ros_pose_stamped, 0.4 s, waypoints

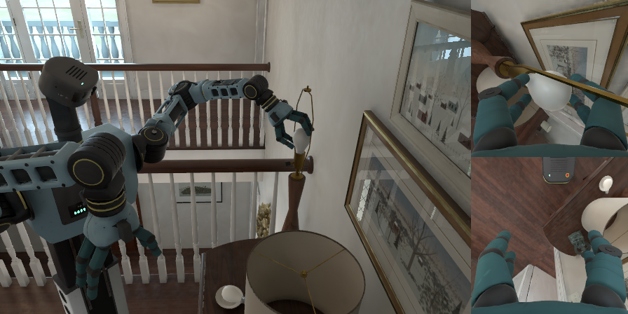R 493 -127 1474, 0 0 -100, 0 100 0, 112, tips 19 -66 131, 19 66 131, -19 66 131, -19 -66 131. L 399 601 1429, 72 23 -65, 62 21 76, 60, tips 19 39 131, 19 -37 131, -19 -38 131, -19 39 131. Camera 951 -326 1973, -58 64 -51, 74 68 1
right_pose: {position: {x: 0.4930, y: -0.1270, z: 1.4744}, orientation: {x: -0.001, y: -1.000, z: 0.000, w: 0.001}}
right_gripper: {position: 0.1117}
right_thumb: {thumb_x: 0.0186, thumb_y: -0.0658, thumb_z: 0.1312}
right_index: {index_x: 0.0186, index_y: 0.0657, index_z: 0.1312}
right_middle: {middle_x: -0.0186, middle_y: 0.0657, middle_z: 0.1312}
right_ring: {ring_x: -0.0186, ring_y: -0.0657, ring_z: 0.1312}
left_pose: {position: {x: 0.3986, y: 0.6007, z: 1.4290}, orientation: {x: 0.533, y: 0.737, z: 0.335, w: 0.247}}
left_gripper: {position: 0.0599}
left_thumb: {thumb_x: 0.0189, thumb_y: 0.0387, thumb_z: 0.1309}
left_index: {index_x: 0.0186, index_y: -0.0374, index_z: 0.1309}
left_middle: {middle_x: -0.0186, middle_y: -0.0378, middle_z: 0.1308}
left_ring: {ring_x: -0.0186, ring_y: 0.0394, ring_z: 0.1312}

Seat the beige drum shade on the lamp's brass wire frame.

right_pose: {position: {x: 0.4921, y: -0.1274, z: 1.4747}, orientation: {x: -0.001, y: -1.000, z: 0.000, w: 0.000}}
left_pose: {position: {x: 0.3974, y: 0.6004, z: 1.4297}, orientation: {x: 0.533, y: 0.736, z: 0.336, w: 0.247}}
left_gripper: {position: 0.0663}
left_thumb: {thumb_x: 0.0189, thumb_y: 0.0420, thumb_z: 0.1308}
left_index: {index_x: 0.0186, index_y: -0.0417, index_z: 0.1309}
left_middle: {middle_x: -0.0186, middle_y: -0.0407, middle_z: 0.1308}
left_ring: {ring_x: -0.0186, ring_y: 0.0418, ring_z: 0.1311}
